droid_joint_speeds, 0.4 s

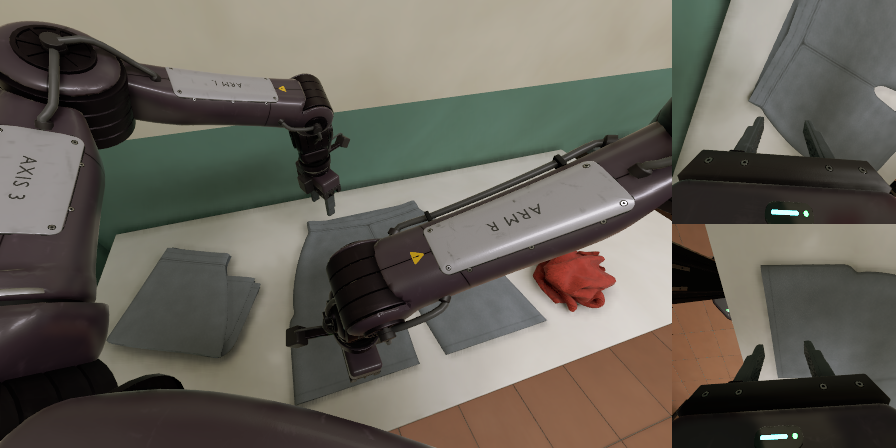R joints 114 1 -111 125 -60 8 93, 265 24 128, 0 0 -100, 87 49 0, 56. L joints 114 27 -126 82 -62 22 109, 588 173 176, 9 -6 -99, -60 -80 -1, 56. Torso joints 736. Base. Head 14 49. Camera 132 21 644, 64 16 -75, 25 -97 0

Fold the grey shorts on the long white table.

[-0.19, -0.48, 0.00, -0.33, 0.02, -0.09, 0.17, 0.58, -0.30, 0.13, 0.01, -0.26, 0.18, -0.08, -0.84, 0.58, 0.001, 0.000, 0.000, 0.000, 0.00, 0.00]
